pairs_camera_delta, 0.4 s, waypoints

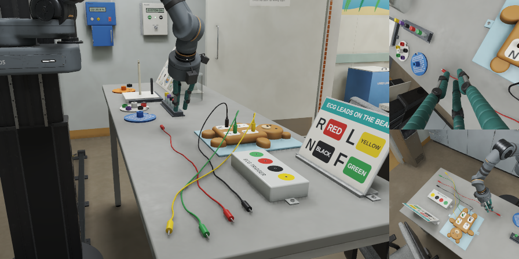R -53 -85 1201, -12 70 70, 99 16 1, 24. Base. Camera 1232, 0 -95 -30

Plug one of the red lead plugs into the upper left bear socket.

position x=-52 y=+58 z=+20 rotation rx=+23.6 ry=+1.8 rz=+15.6
